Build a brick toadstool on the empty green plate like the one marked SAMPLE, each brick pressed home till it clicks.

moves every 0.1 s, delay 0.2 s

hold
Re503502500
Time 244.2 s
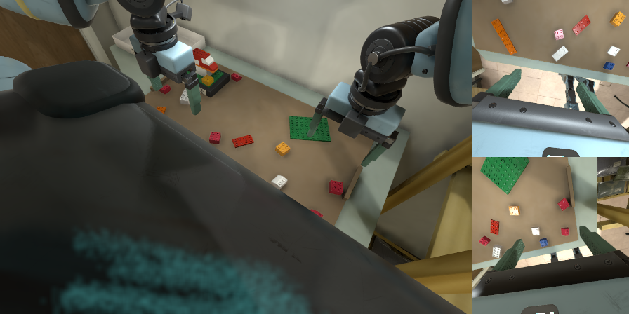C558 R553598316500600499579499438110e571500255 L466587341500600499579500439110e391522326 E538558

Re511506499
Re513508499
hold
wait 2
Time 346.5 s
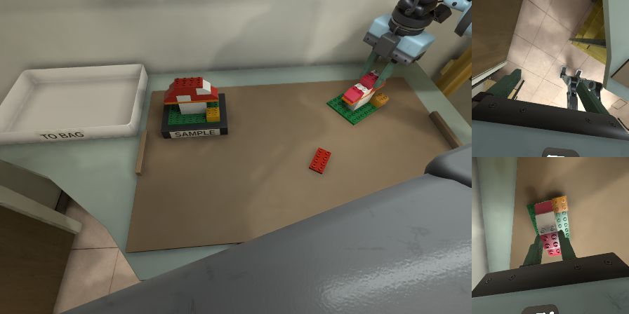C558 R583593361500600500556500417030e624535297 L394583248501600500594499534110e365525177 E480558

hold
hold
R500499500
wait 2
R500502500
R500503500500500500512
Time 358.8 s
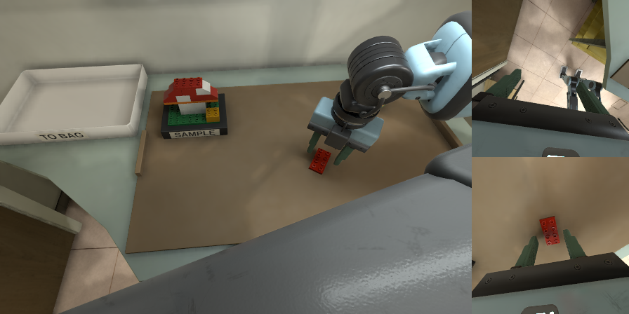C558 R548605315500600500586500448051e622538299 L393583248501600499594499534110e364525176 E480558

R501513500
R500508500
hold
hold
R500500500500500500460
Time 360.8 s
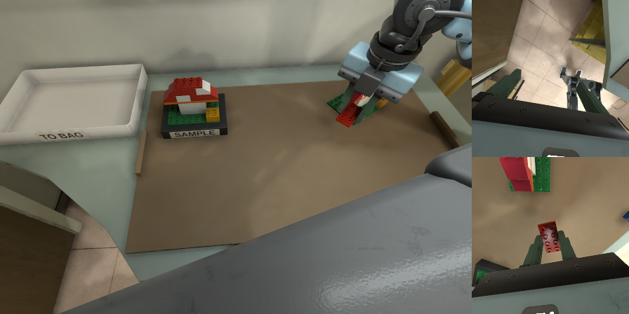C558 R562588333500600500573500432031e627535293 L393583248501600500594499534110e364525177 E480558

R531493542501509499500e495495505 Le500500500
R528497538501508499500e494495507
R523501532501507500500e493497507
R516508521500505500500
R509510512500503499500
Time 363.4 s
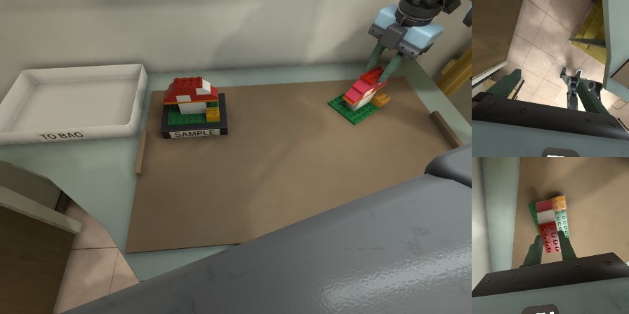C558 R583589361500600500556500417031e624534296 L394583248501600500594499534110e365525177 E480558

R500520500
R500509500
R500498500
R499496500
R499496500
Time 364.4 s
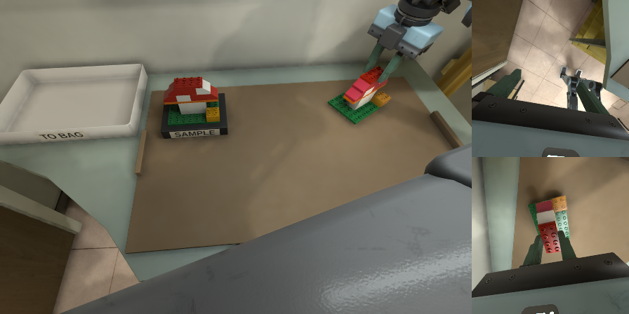C558 R583588361500600500556500417031e624534296 L394583248501600499594499534110e365525176 E480558

hold
hold
hold
R500511500
R500522500
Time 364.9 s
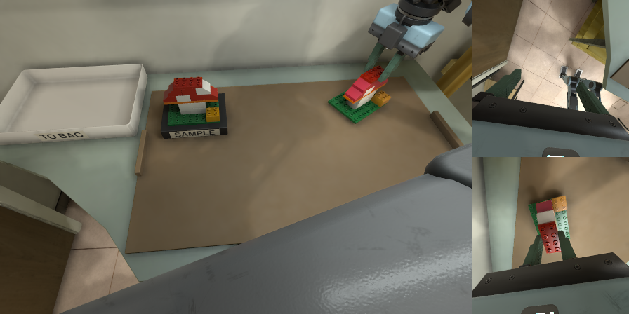C558 R583588361500600500556500417031e624534296 L394583248501600499594499534110e365525176 E480558

R501522500
R501525500
R501526500
R501524500
R501511500
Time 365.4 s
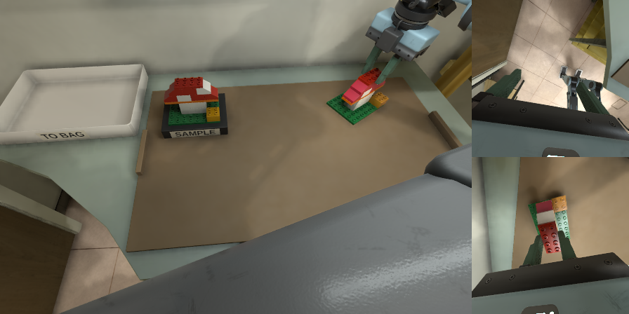C558 R583590362500600501556501417031e624535298 L394583248501600500594499534110e365525178 E480558

R501498500
R501495500
hold
R500497499
hold
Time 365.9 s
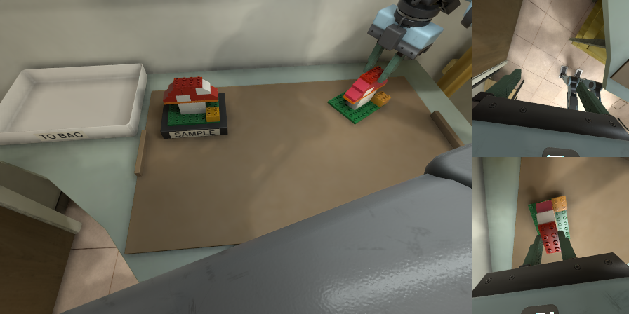C558 R583589361500600500556500417031e624534296 L394583247501600499594499534110e364525176 E480558

hold
R500502500
R500504500500500500511
R500504500
hold
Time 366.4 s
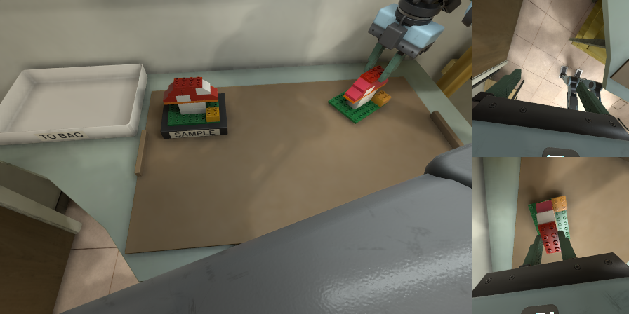C558 R583588361500600500556500417031e624535296 L393583248501600499594499534110e364525176 E480558

hold
R500499500
R500492500e501495500
R501484499e500493499
R503475498e500492498
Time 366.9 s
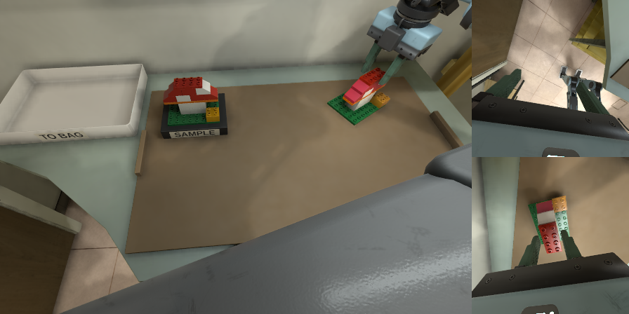C558 R583589361500600500556500417042e624535296 L394583248501600499594499534110e364525176 E480558

R508470496500500500518
R517467492
R527470487
R535478484
R539487482
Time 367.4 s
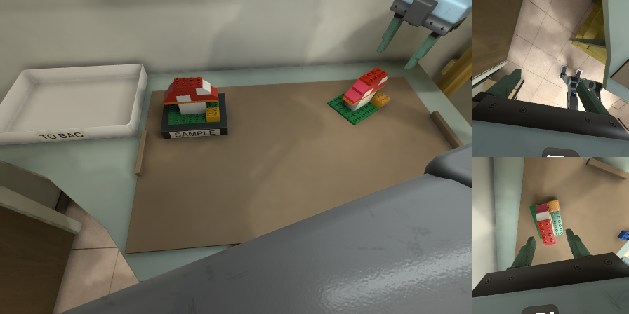C558 R588574358500600501556500417060e626531294 L394583248501600499594499534110e365525176 E480558

R537494483
R531499486
R521502491
R513505494
hold
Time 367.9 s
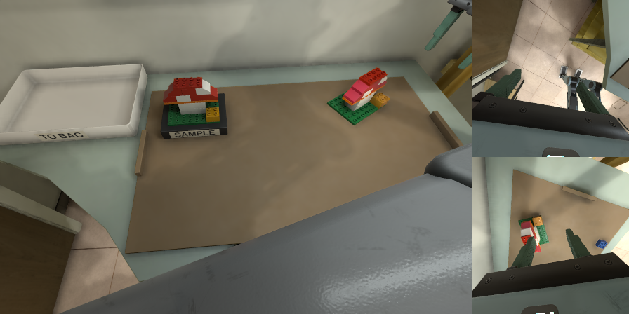C558 R606570350500600501556501417060e635534282 L393583248501600500594499534110e364525176 E480558

R502502499
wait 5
R499501500
hold
hold
hold
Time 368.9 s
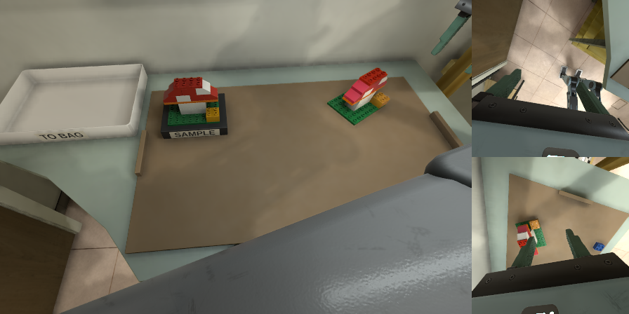C558 R608571349500600500556500417060e636535280 L393583248501600499594499534110e365525176 E480558

hold
hold
hold
hold
hold
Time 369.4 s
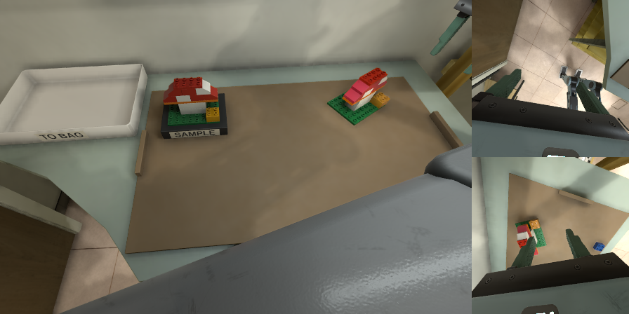C558 R608571349500600500556500417060e636535280 L393583248501600499594499534110e365525176 E480558

hold
hold
hold
hold
hold
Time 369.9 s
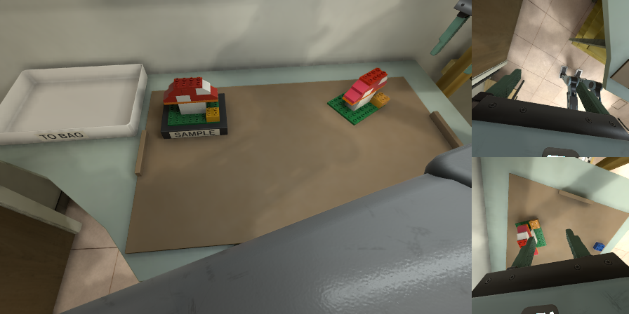C558 R608571349500600500556500417060e636535280 L393583248501600499594499534110e365525176 E480558

done
